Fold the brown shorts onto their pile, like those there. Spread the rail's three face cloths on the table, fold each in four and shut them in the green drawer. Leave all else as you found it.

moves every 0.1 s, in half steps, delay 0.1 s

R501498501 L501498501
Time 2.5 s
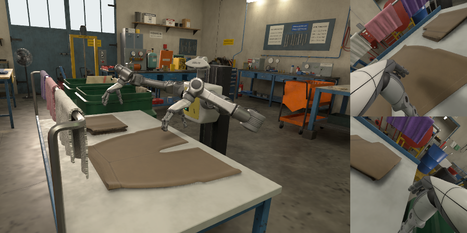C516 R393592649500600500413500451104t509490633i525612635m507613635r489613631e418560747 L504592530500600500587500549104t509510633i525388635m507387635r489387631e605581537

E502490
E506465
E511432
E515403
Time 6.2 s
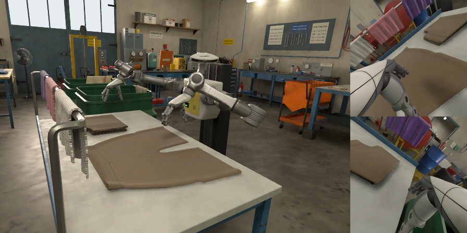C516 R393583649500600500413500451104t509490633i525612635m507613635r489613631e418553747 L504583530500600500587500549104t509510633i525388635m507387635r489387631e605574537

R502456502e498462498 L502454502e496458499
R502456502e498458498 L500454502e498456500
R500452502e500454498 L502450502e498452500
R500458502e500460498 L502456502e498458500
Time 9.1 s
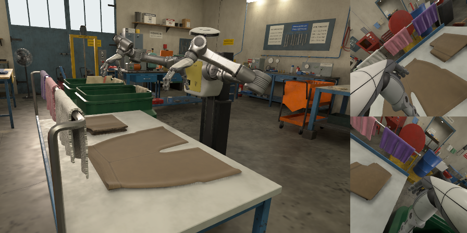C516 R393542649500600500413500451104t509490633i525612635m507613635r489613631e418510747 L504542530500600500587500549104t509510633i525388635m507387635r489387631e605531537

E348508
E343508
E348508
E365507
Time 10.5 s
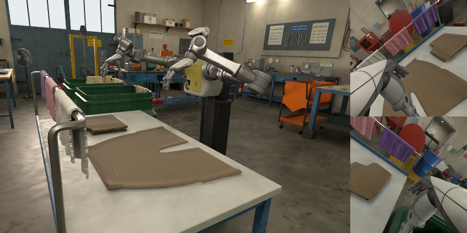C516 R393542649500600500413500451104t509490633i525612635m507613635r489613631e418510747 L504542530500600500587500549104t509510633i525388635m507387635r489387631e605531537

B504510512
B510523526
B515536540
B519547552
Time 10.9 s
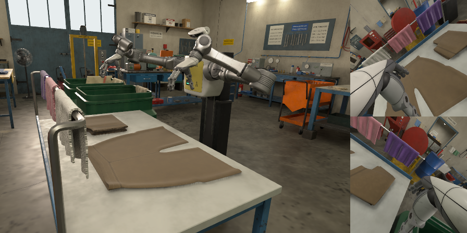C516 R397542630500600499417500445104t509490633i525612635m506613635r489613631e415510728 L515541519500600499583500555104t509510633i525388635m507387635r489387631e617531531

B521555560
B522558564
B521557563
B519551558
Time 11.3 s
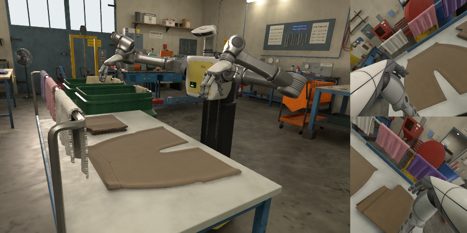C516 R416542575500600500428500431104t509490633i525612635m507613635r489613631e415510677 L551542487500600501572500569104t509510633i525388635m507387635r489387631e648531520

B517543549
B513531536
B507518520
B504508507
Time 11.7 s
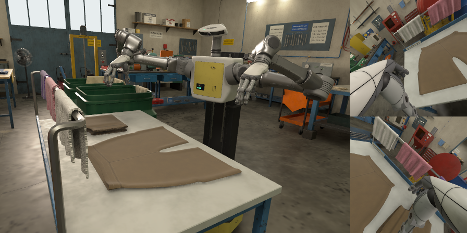C516 R431542545500600501436500423104t509490633i525612635m507613635r489613631e420510648 L576542473500600501564500576104t509510633i525388635m507387635r489387631e668531515

B507509501
B515517500
B523528499
B530536499
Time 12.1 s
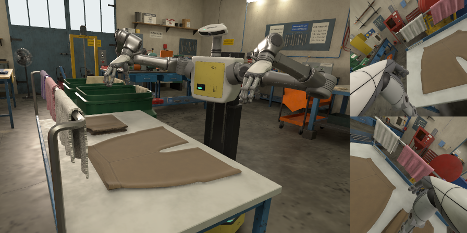C516 R432541539500600500436500423104t509490633i525612635m507613635r489613631e421510638 L577541466500600500564500577104t509510633i525388635m507387635r489387631e670531507

B536543500
B540547500
B542551499
B542551499
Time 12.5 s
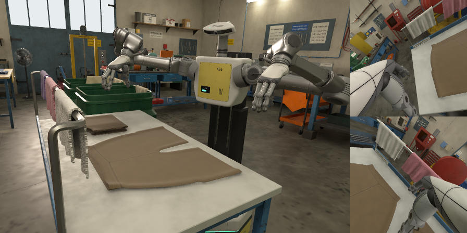C516 R437542513500600500436500423104t509490633i525612635m507613635r489613631e426510613 L582542440500600500564500577104t509510633i525388635m507387635r489387631e675531482

B541550500
B539547501
B534541500
B528534500
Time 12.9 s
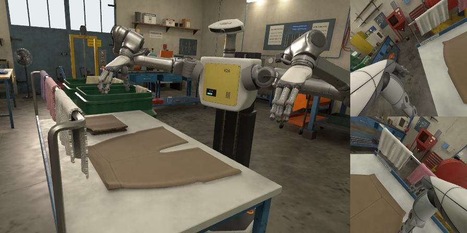C516 R441542490500600500436500423104t509490633i525612635m507613635r489613631e429510594 L586542417500600501564500577104t509510633i525388635m507387635r489387631e678531463

B521526500
B514517500
hold
R500498506
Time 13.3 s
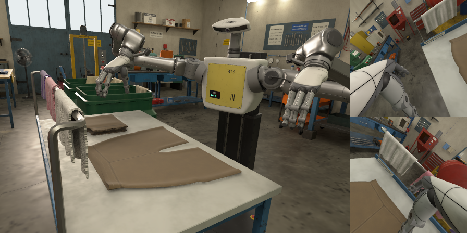C516 R444542478500600500436500423104t509490633i525612635m507613635r489613631e432510579 L588542405500600501564500577104t509510633i525388635m507387635r489387631e681531447

hold
hold
hold
hold
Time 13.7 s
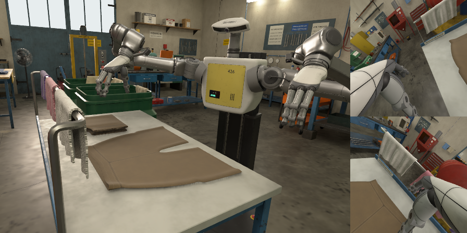C516 R444542478500600500436500423104t509490633i525612635m507613635r489613631e432510579 L588542406500600500564500577104t509510633i525388635m507387635r489387631e681531448

hold
hold
hold
hold
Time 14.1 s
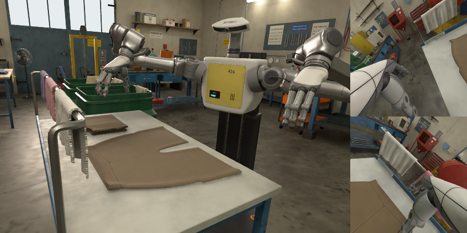C516 R444542478500600500436500423104t509490633i525612635m507613635r489613631e432510579 L588542406500600500564500577104t509510633i525388635m507387635r489387631e681531448

hold
R501500501
R511500500497500494500
R525504494493498487500e500506497
R544506487489498477500e500506497
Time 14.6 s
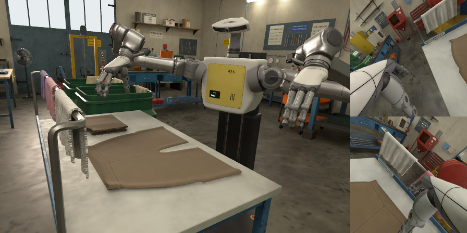C516 R445542478503600499436501423104t509490633i525612635m507613635r489613631e432510579 L588542406500600500564500577104t509510633i525388635m507387635r489387631e681531448

R562508483486498466500e499512499
R582506480483500455500e497516503
R598500479480504443500e497518503
R609490479479506431500e497518506
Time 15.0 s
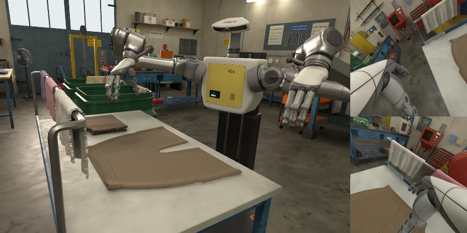C516 R458543474523597490437507422104t509490633i525612635m506613635r489613631e432511579 L588542406500600500564500577104t509510633i525388635m507387635r489387631e681531448

R616474480479510417500e497524506
R616456480482516405500e497526506
R608436480487522394500e497526506
R589420479493528383500e499530504
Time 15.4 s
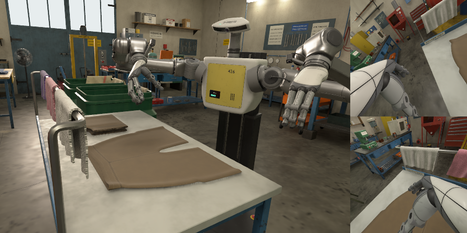C516 R486535467575561473444535425104t509490633i525612635m506613635r489613631e431516580 L588542406500600500564500577104t509510633i525388635m507387635r489387631e681531448

R559404475499536371500e497536508
R521400470509542361500e496538510
R477408463517548356500e497538508
R434432456526552350500e499542510
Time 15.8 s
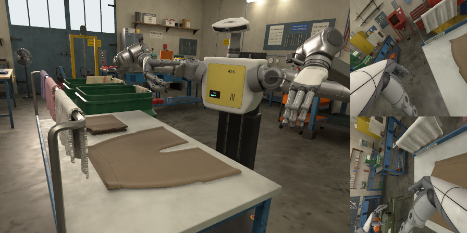C516 R497513460585483450479576439104t509490633i525612635m506613635r489613631e431521582 L588542406500600500564500577104t509510633i525388635m507387635r489387631e681531448

R395464452531556347500e500544508
R371494456537558344500
R371510464538556346500
R388518473537552350500e501516490
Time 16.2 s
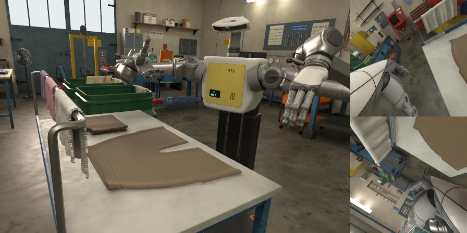C516 R472505449510443418547575454104t509490633i525612635m506613635r489613631e431526583 L588542406500600500564500577104t509510633i525388635m507387635r489387631e681531448

R408522479534548353500e503506477
R434536487536544357500e503500477
R459546496536540363500
R483562506538540371500
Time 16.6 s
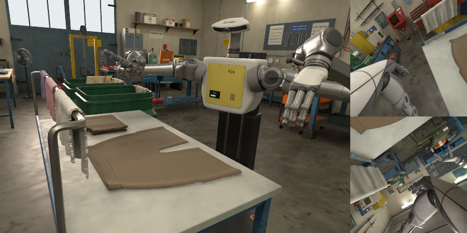C516 R452513444444494417581516444104t509490633i525612635m506613635r489613631e431527579 L588542406500600500564500577104t509510633i525388635m507387635r489387631e681532448

R504572516540540381500
R523576525543540393500
R538574533543538404500
R549566538544536417500
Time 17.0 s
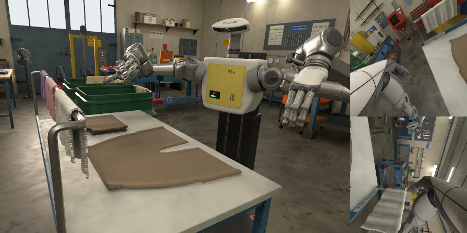C516 R453531448448563442557475422104t509490633i525612635m506613635r489613631e432526574 L588542406500600500564500577104t509510633i525388635m507387635r489387631e681531448

R554560545544532428500
R555548547541530439500
R552538547538526451500
R547530544535522462500
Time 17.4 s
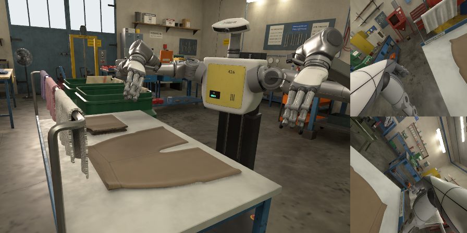C516 R466545458479595476524481405104t509490633i525612635m506613635r489613631e433524571 L588542406500600500564500577104t509510633i525388635m507387635r489387631e681532448

R540522540531518469500
R530516533524514476500
R521510524516510484500
R513504516510506493500
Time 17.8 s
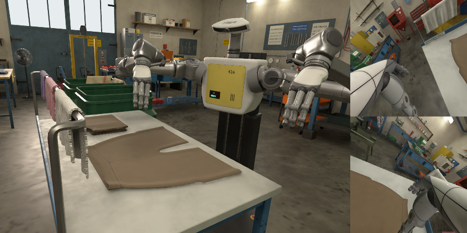C516 R474549465496600495511496401104t509490633i525612635m506613635r489613631e433523570 L588542406500600500564500577104t509510633i525388635m507387635r489387631e681531448

R506500508506502497500
hold
hold
hold
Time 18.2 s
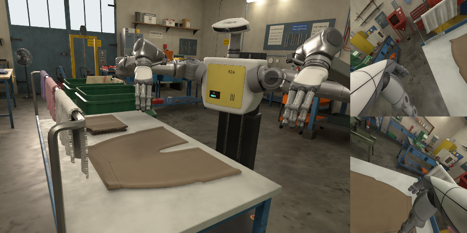C516 R476550467500600500508500400104t509490633i525612635m506613635r489613631e434522569 L588542406500600500564500577104t509510633i525388635m507387635r489387631e681532448

hold
R500498506
hold
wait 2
R497500494500498500500t500503501i500497501m500497500r500497500 L496502510500508500500t500497501i500503501m500503500r500503500
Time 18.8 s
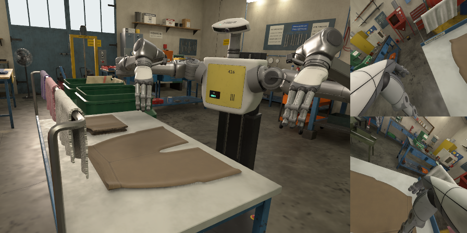C516 R476550468500600500508500400104t509490633i525612635m506613635r489613631e433522569 L588542406500600500564500577104t509510633i525388635m507387635r489387631e681532448

R494504486500496500500t501506501i500494501m500493500r500493500 L490506518500518500500t501494501i500507501m500507500r500507500
R493508479500496500500t501509500i500491500m500490500r500490500 L486508525500522500500t501491500i500510500m500510500r500510500
R492510475499496499500t502510500i500490500m500489500r500489500 L484510527500524500500t502490500i500510500m500511500r500511500
R492510472497494500500t502509500i500491499m500489500r500490500 L484512530500524500500t502491499i500509499m500511500r500510500
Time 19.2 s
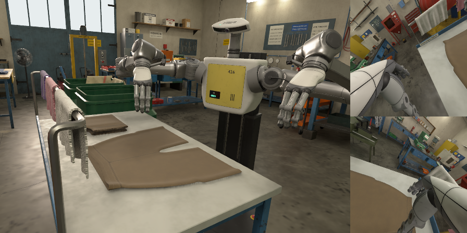C516 R474552464500600501511501401090t510498634i525604636m506604635r489605631e434523566 L586543409500600500573500568090t510502634i525397636m506396635r489395631e681534448

R490512470499494501500t502510500i500491500m500489500r500490500 L483514531500526500500t502491500i500509500m500511500r500510500
R490512467500494500500t502510500i500490500m500489500r500489500 L480514534500528500500t502490500i500510500m500511500r500511500
R490514465500494500500t502510500i500489500m500489500r500489500 L479516535499528501500t502489500i500511500m500511500r500511500
R489516463499494501500t502510500i500489500m500489500r500489500 L479520538501530501500t502489500i500511500m500511500r500511500
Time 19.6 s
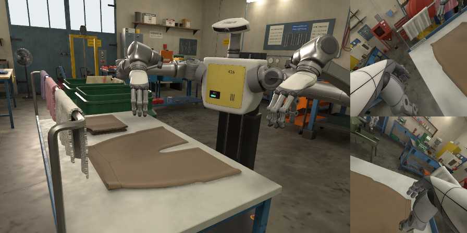C516 R473554457500600501515501401065t512510634i525592636m506591635r489591631e436525561 L582547415501600500585500553065t512490634i525409636m506409635r489409631e680538447

R487518462499494501500t501509500i500496500m500495500r500495500 L479522538501532501500t501496500i500504500m500505500r500505500
R487520462497494500500t500503500i500496500m500496500r500496500 L477524540500532500500t500497500i500504500m500504500r500504500
R489522460497492500500t500503500i500497500 L476526541500532500500t500497500
R487524462499492501500 L476528541501534501500t500497500i500503500
